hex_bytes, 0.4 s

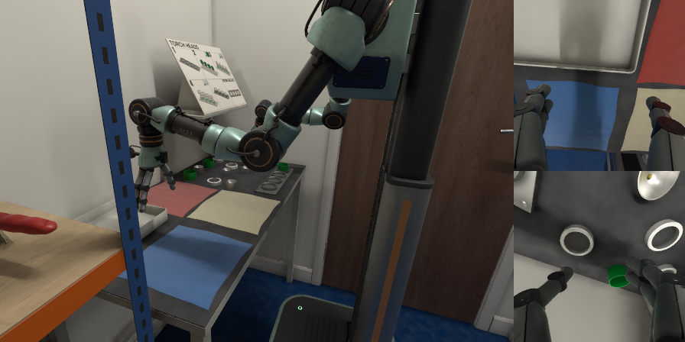R 8 383 1366, -13 93 34, -96 -3 -28, 73, tips 0 -46 146, 12 45 147, -12 44 147. L -273 341 716, 0 100 0, 32 0 95, 126, tips 0 75 145, 12 -74 147, -12 -74 147. Base. Camera 1216, 1 34 94, 100 -3 0

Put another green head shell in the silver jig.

61D95F9247956C861F6B1800800800800800800800800800800800800800800800000800800800800800800800800800800800800
